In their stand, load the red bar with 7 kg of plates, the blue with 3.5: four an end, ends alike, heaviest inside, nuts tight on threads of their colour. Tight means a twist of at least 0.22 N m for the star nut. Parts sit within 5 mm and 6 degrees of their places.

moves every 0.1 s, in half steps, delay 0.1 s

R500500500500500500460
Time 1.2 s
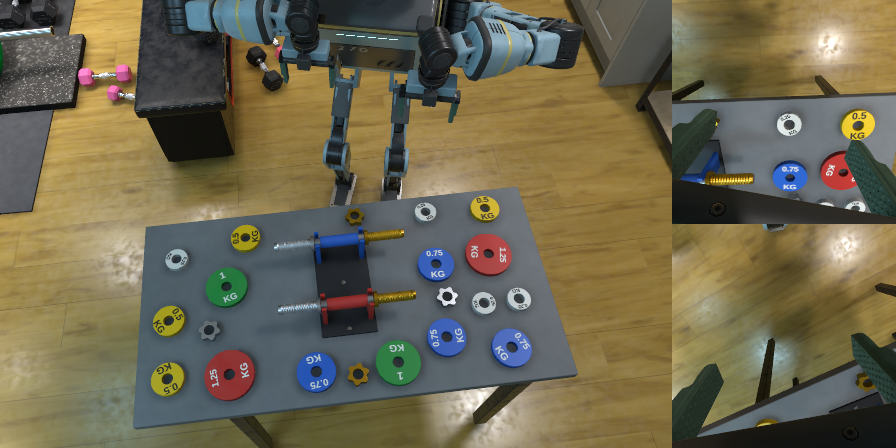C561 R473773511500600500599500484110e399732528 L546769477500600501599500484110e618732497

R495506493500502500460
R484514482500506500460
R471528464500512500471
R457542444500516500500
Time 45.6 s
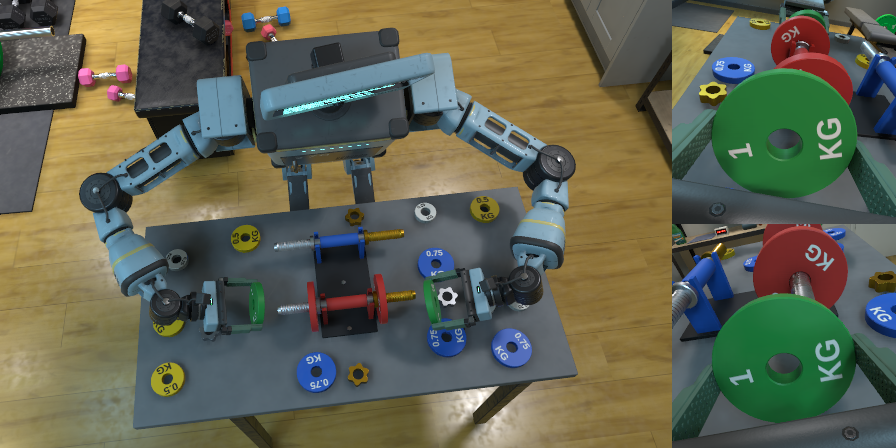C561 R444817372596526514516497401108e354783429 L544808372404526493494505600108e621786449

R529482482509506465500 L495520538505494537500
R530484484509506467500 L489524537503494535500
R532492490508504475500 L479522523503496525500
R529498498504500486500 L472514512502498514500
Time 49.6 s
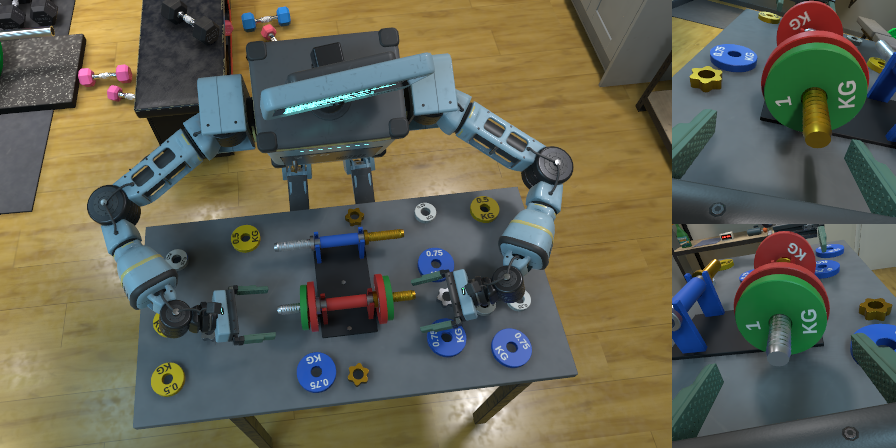C561 R450812366592534518522493403110e359782421 L539817371407535489488499599110e620787448

R480496469485490534500e518464470 L549502479503500464500
R493496463487490535500e527464463 L552502477503500462500
R506500458487490535500e539468455 L552502477505498462500
R520502454485490534500 L551502479505498464500
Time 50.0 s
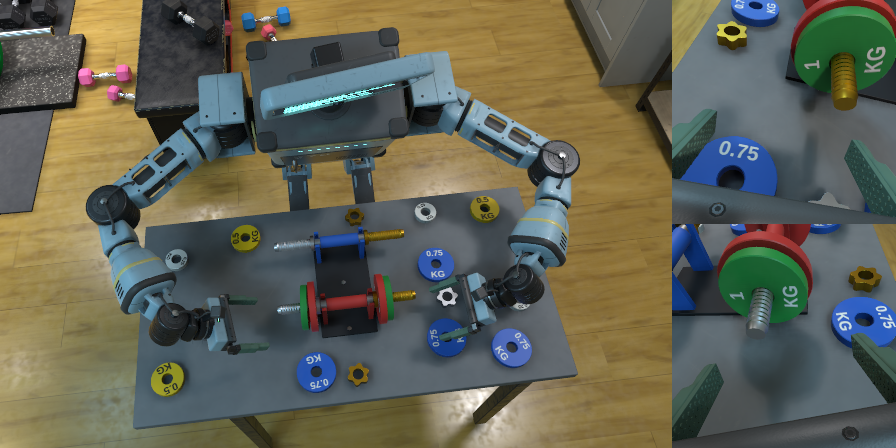C561 R447811357577561520533490406110e365772412 L551818366422562491488500599110e620775443

R531506452485490534500 L551500479505500464500
R541508455485490534500 L553500479505500462500
R546506460485490534500 L554500477505500462500
R547506468485490534500 L553500479505500464500
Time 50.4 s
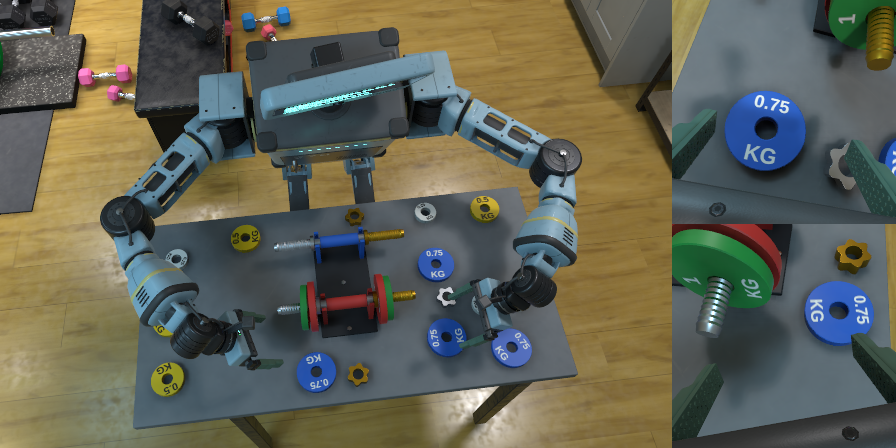C561 R454813348559578518542490410110e375768403 L561818362439579493488499599110e618770440

R550506473485492534500 L553498479503500464500
R553508479485492534500 L553498479503500462500
R555508483485490534500 L554498477505500462500
R556508488485490534500 L556498477505500462500
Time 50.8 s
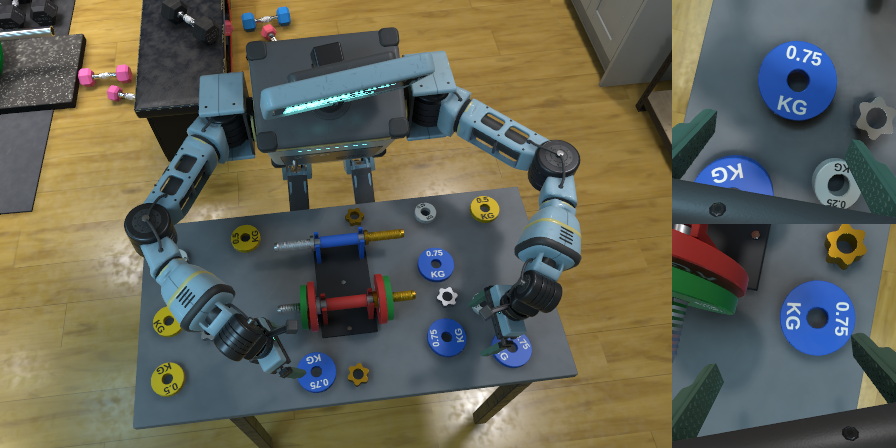C561 R465814343536593512550492414110e392762394 L573818357464593496487500599110e614765435

R558508492485490534500 L555498479505500464500
R559508494485490534500 L553498481503500464500e477474477
R557510496487492533500e596476491 L549502481503500466500
R541516498491494523500 L536508485504500474500
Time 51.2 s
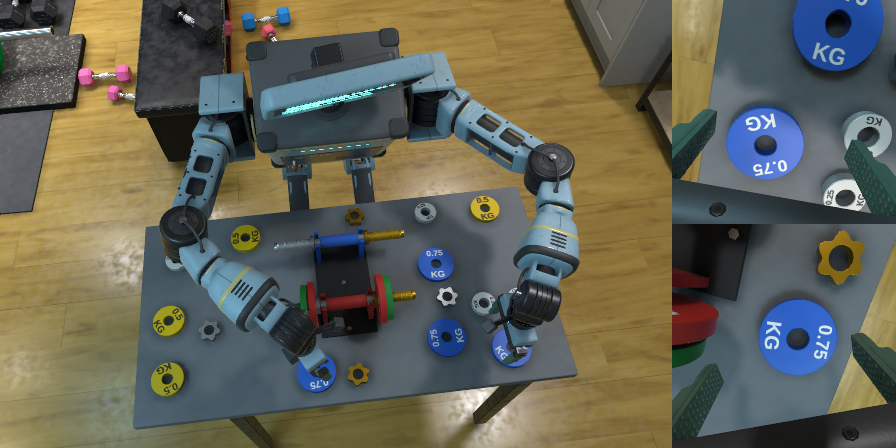C561 R480817341506600503559499419110e417755389 L586818352493600499487500599110e608758427

R525518497494496513500 L521512491502500484500
R510516501497498506500 L508510497
hold
hold
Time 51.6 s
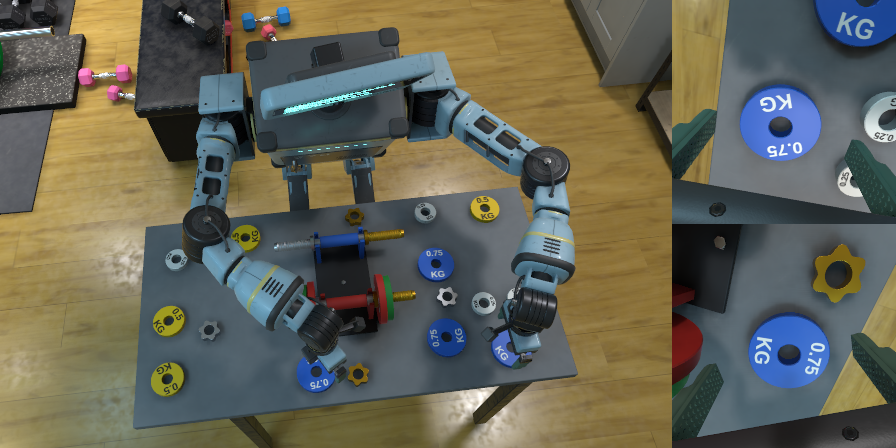C561 R483820341500600500560500420110e423755388 L589820351500600500487500599110e606758426

hold
L500502500
hold
R500500498
R500502498 L500502500
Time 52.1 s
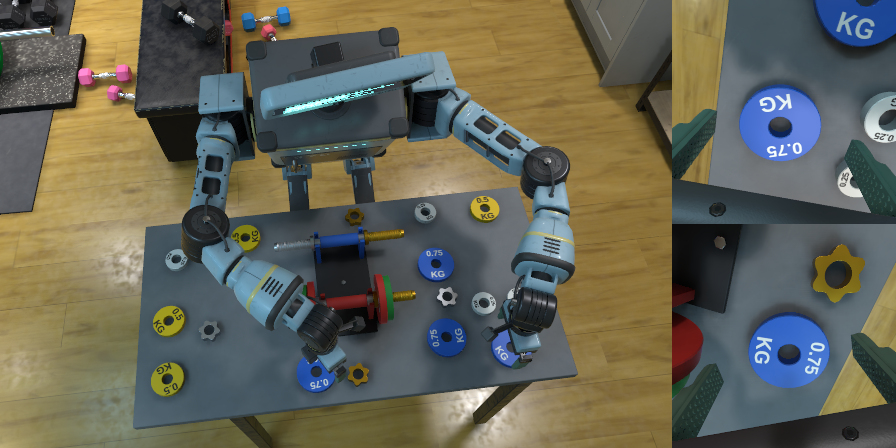C561 R483820341500600500560500420110e423755388 L589820351500600500487500599110e606758426

hold
hold
hold
R493510495 L506510501
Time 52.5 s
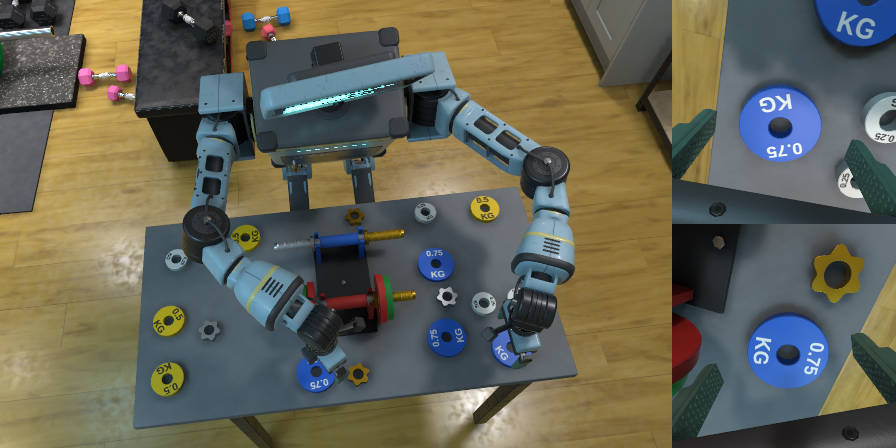C561 R483820341500600500560500420110e423755388 L589820351500600500487500599110e606759426

R485526490 L514526502
R478544485 L524544503500498500500
R476556485 L526554504
R483554490 L520554505
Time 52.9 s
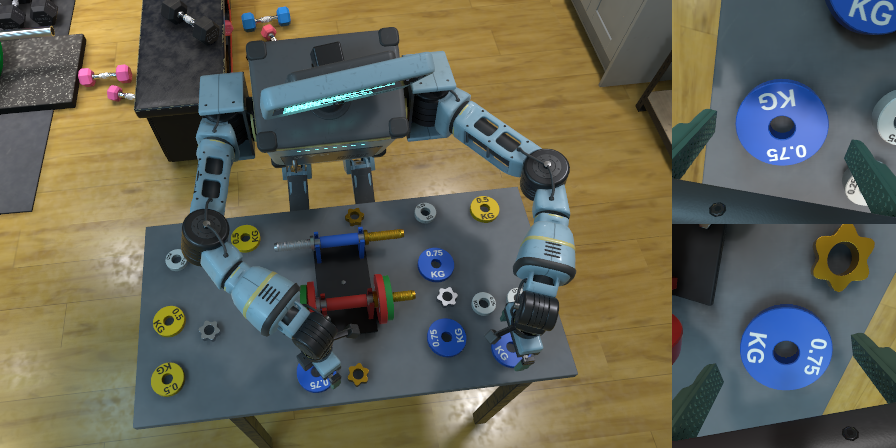C561 R479827338500600500560500420110e422758388 L593827351500600500487500599110e607761426

R491546495 L510544503
R496536497 L502534500
R500528500 L500528500
R502514500 L500514500
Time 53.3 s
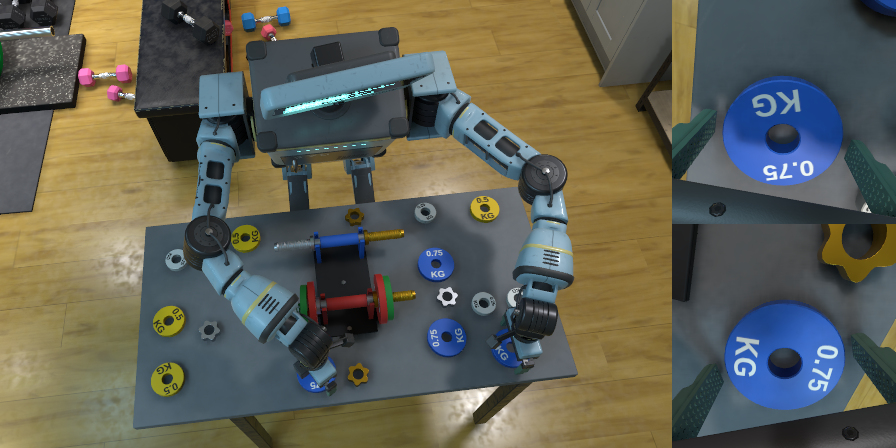C561 R477836337500600500560500420110e422764388 L595836352500600500486500599110e607766426

hold
R500500500
R500500500500500500460 L500500500500500500460
R500500500500500500460 L500500500500500500460
R500500500500500500460 L500500500500500500460
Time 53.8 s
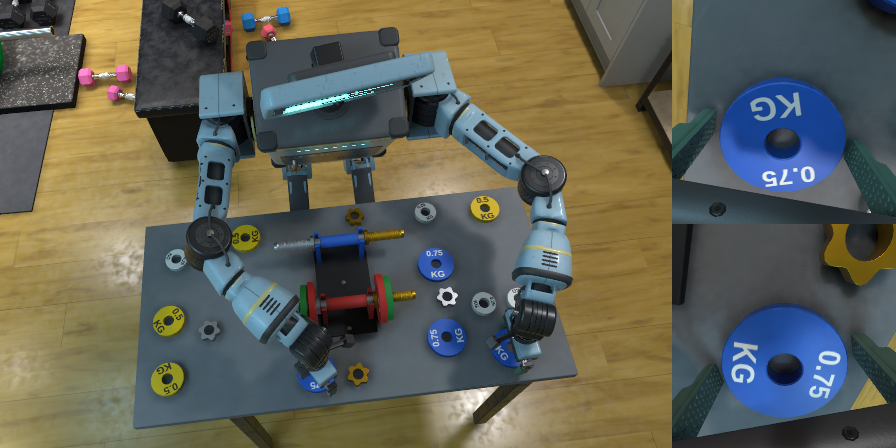C561 R478838337500600500560500420102e422765388 L595838352500600500486500599103e607767426

R500500500500500500460 L500500500500500500460
R500500500500500500490 L500500500500500500490
R500500500500500500490 L500500500500500500490
R500500500500500500490 L500500500500500500490
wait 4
R498482500 L500482500
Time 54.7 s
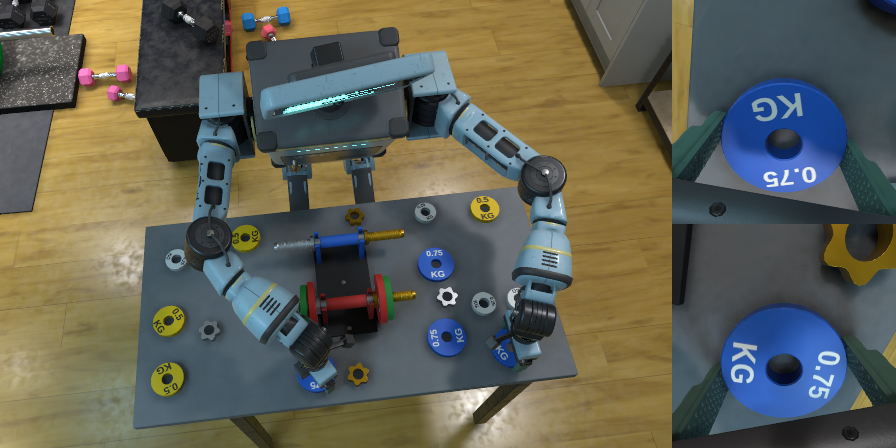C561 R478838337500600500560500420094e422765388 L595838351500600500486500599094e607767426

R496464501502500498500 L496466501500500502500
R483454506506504485500 L479456507498500516500
R468458516510508473500 L463456519496500528500
R455468518513510467500 L457464522495500534500
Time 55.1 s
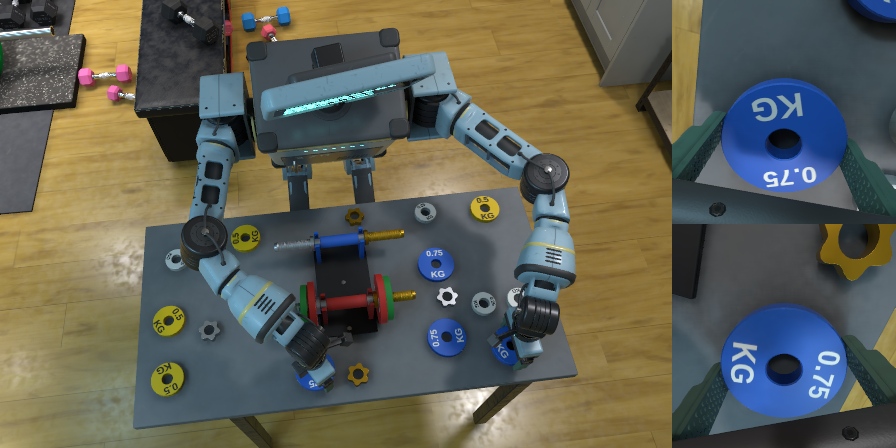C561 R475832338508600503559498419094e413763388 L592832353492600499486499599094e610765430

R457480518515510466500 L455474522495500538500
R459488519515510466500 L457484522495500538500
R459488519513510465500 L457486522495500538500
R459484519513510465500 L454484524495500538500
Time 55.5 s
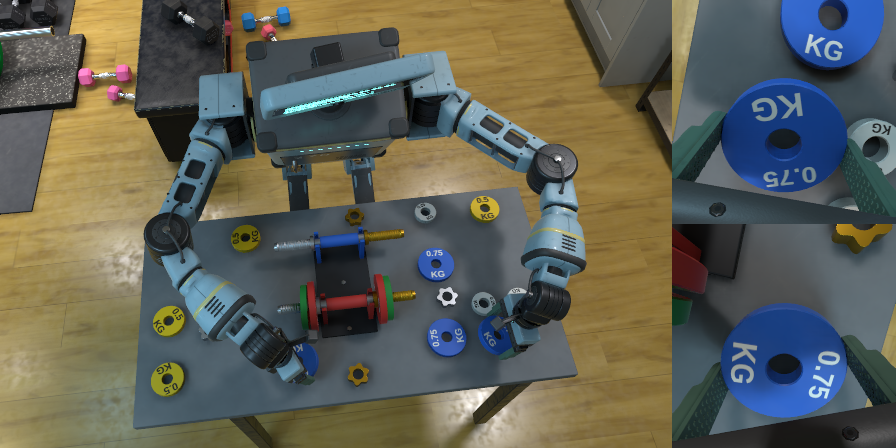C561 R466828342534593512551493414094e394768393 L582828358465594496487499599094e616768436

R461486521515510466500 L456484524495500536500
R463486521515510466500e439524532 L456484524495500538500
R463486521515510466500e445524531 L457482522495500538500
R465482519515510464500e446526537 L458482525495502538500
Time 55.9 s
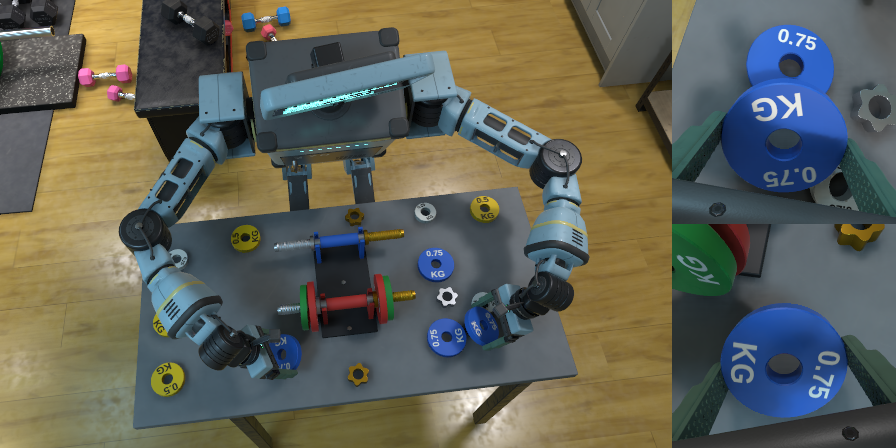C561 R458826346555582517543490410094e383772398 L574825362444582493487499599094e619772442

R467484522515510466500e453528536 L458482525495502538500
R469484522513510465500e457526534 L458482525495500538500
R470484524513510465500 L458482525495500536500
R472482524515510466500 L458482525495500536500e507518519
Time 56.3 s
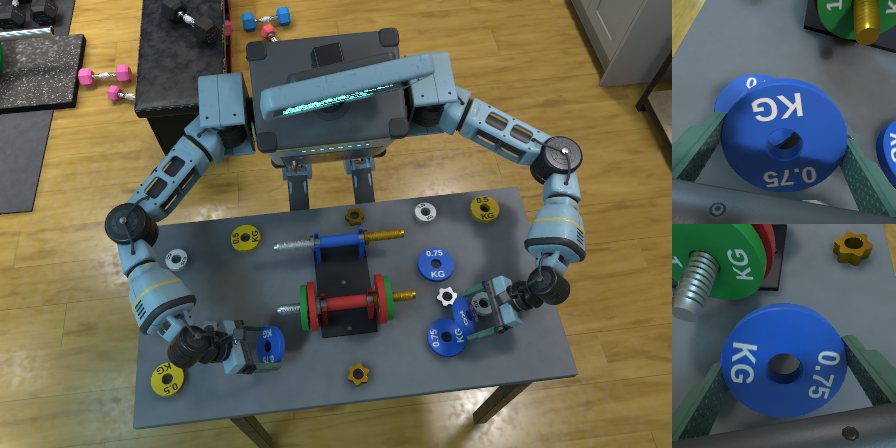C561 R450823350578560520532489406094e370780408 L563822368421560490488500599094e622778449

R474480527515510466500 L460482525495500538500e506520517
R480480530515510466500 L460482525495502538500e504524517
R485480532515510466500 L460480525495502538500
R495478536513510463500 L460480525495500538500
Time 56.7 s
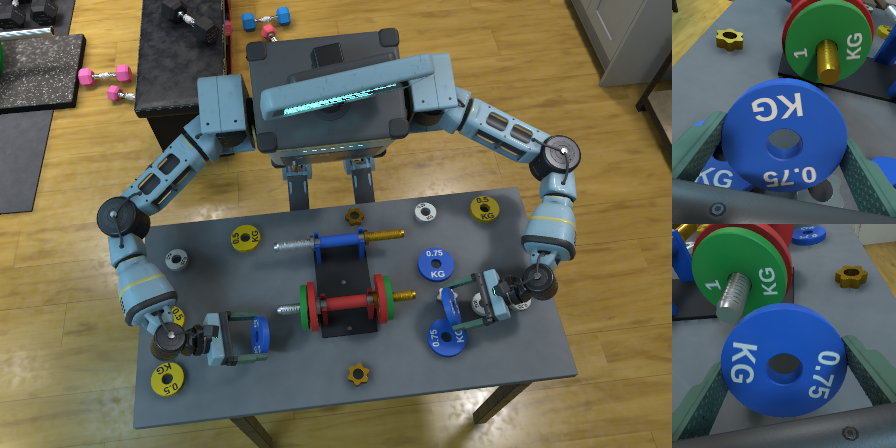C561 R446820356590539519523492403094e365784414 L556819372409539489488500599094e623781452

R505476539513510463500 L460482525497500538500
R516478545515508466500 L454484524497502536500
R526482546513508467500 L453486522495502534500
R532492535509506477500 L456494514497500524500
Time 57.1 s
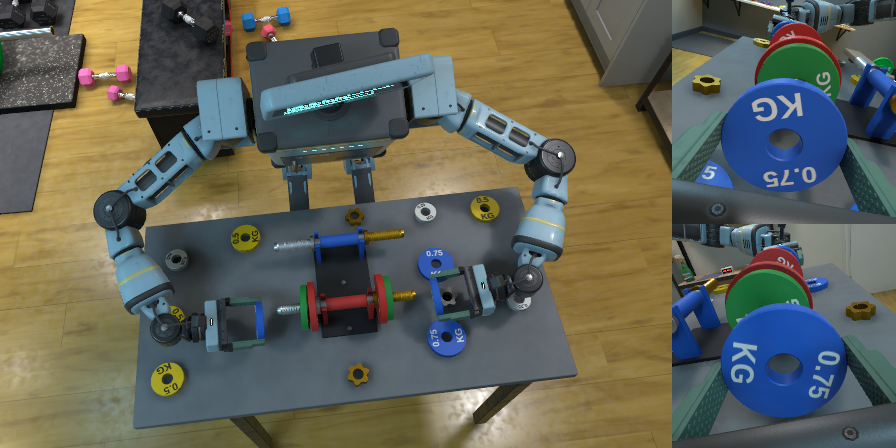C561 R447815365599509513514498401094e359790425 L545815378401509489489500599094e622790455

R531500520506502487500 L465502507498500514500
R521500509 L479500503
hold
L500496502
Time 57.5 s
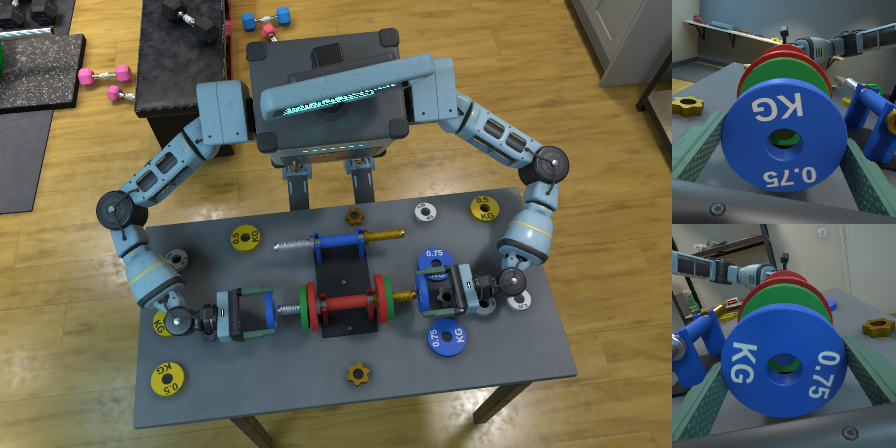C561 R453816369599500512512501401094e359793425 L539816379401501489489500599094e621793454

hold
L500498500500500502500
hold
R506498501 L496498501
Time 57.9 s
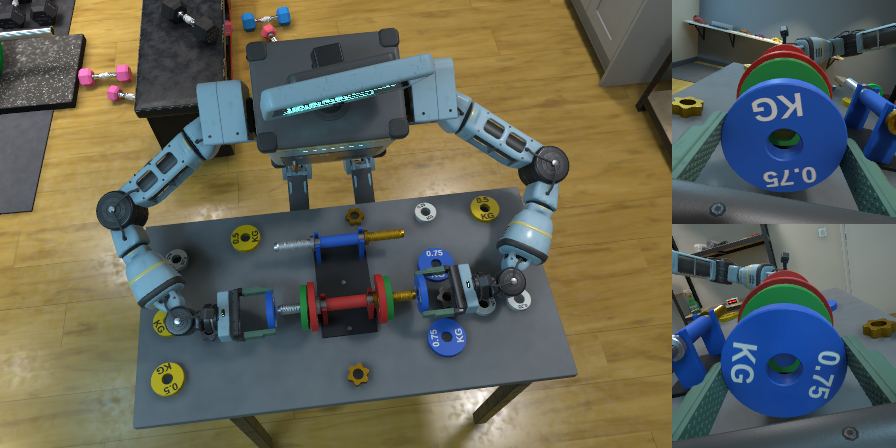C561 R452816369599500512512501401094e359793425 L539816379401500489489500599094e621794454

R512500502 L488498500
R522500505e507500493 L478498499
R529498506e507500491 L470496498
R544496506e512506487 L456496496
